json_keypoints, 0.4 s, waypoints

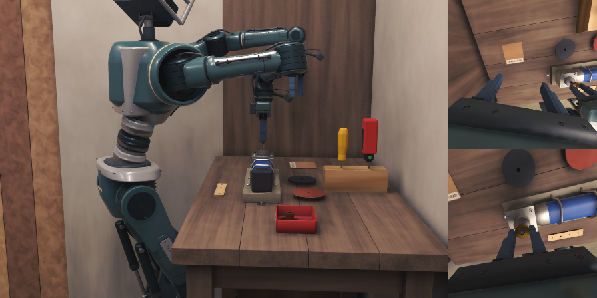R 380 -114 151, 0 1 -100, -49 -87 -1, 29. L 582 2 279, 0 -1 -100, -78 -62 0, 78. Base. Camera -504 -1701 448, 42 89 -18, 91 -42 0
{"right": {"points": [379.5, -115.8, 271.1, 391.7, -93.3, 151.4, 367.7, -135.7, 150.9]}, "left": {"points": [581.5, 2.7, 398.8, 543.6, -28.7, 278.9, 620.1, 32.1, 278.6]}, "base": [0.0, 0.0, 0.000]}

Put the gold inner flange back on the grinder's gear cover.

{"right": {"points": [379.6, -115.8, 257.4, 384.8, -105.6, 137.5, 374.7, -123.3, 137.3]}, "left": {"points": [581.5, 2.6, 398.8, 543.6, -28.8, 278.9, 620.1, 32.0, 278.6]}, "base": [-0.1, -0.1, 0.000]}
